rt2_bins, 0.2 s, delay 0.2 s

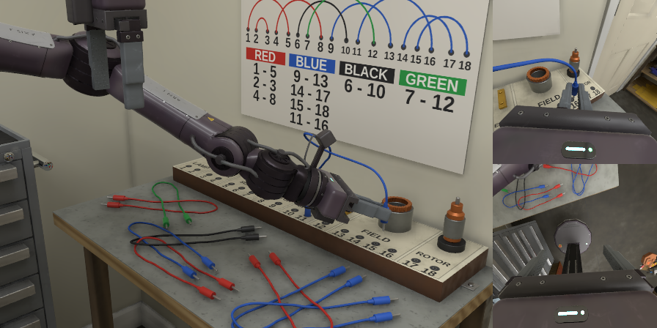R 304 -54 379, 0 0 -100, 0 -100 0, 110. L 744 -78 121, 84 -39 -37, -41 -91 2, 11. Base. Camera 106 -675 512, 49 80 -34, 85 -52 0

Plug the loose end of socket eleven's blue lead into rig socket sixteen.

0 128 128 128 128 128 128 0 131 127 119 128 128 128 255 128 128 128
